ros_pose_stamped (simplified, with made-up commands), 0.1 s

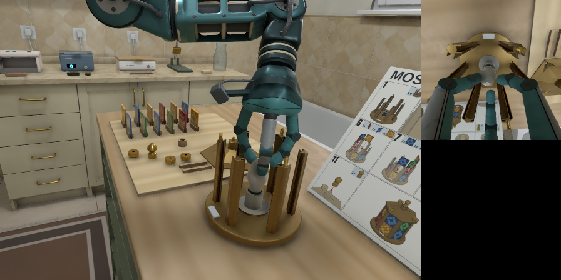R 378 -409 108, 0 -1 -100, 83 55 0, 31, tips 0 -28 152, 18 11 151, -20 11 152. Base. Camera -6 -637 324, 68 63 -39, 70 -71 7
pose: {position: {x: 0.3782, y: -0.4085, z: 0.1080}, orientation: {x: 0.473, y: 0.881, z: -0.003, w: 0.003}}
gripper: {position: 0.0311}
thumb: {thumb_x: 0.0000, thumb_y: -0.0276, thumb_z: 0.1525}
index: {index_x: 0.0184, index_y: 0.0106, index_z: 0.1512}
middle: {middle_x: -0.0197, middle_y: 0.0114, middle_z: 0.1519}
base: {forward: 0.0000, left: 0.0000, turn_left: 0.000}

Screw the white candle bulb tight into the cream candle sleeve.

pose: {position: {x: 0.3667, y: -0.3978, z: 0.1059}, orientation: {x: 0.474, y: 0.881, z: 0.002, w: 0.000}}
gripper: {position: 0.0291}
thumb: {thumb_x: 0.0000, thumb_y: -0.0222, thumb_z: 0.1510}
index: {index_x: 0.0197, index_y: 0.0109, index_z: 0.1516}
middle: {middle_x: -0.0191, middle_y: 0.0109, middle_z: 0.1517}
base: {forward: -0.0002, left: 0.0000, turn_left: 0.001}
